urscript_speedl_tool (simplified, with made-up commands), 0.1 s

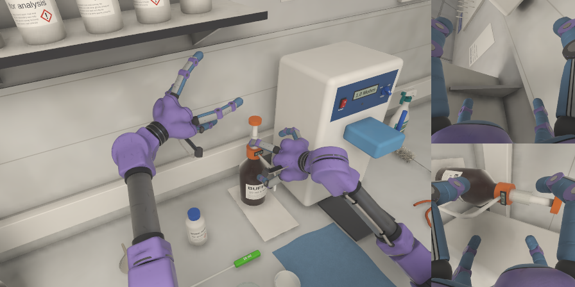R 153 590 716, -36 50 79, 50 -61 61, 144, tips 0 -82 178, 81 0 179, 0 81 179, -81 0 179. L -48 348 718, 63 -17 76, 11 99 13, 195, tips 0 110 179, 110 0 179, 0 -110 179, -110 0 179. Camera 903, -4 59 80, 100 6 0

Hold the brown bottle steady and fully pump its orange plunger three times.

right: speedl(in_tool([0.000, 0.000, 0.000, 0.00, 0.00, 0.00]), a=5)
right: rq_move(67)
right: set_thumb([0.000, 0.000, 0.000])
right: set_index([0.000, 0.000, 0.000])
right: set_middle([0.000, 0.000, 0.000])
right: set_ring([0.000, 0.000, 0.000])
left: speedl(in_tool([0.000, 0.000, 0.000, 0.00, 0.00, 0.00]), a=5)
left: rq_move(0)
left: set_thumb([0.000, 0.000, 0.000])
left: set_index([0.000, 0.000, 0.000])
left: set_middle([0.000, 0.000, 0.000])
left: set_ring([0.000, 0.000, 0.000])
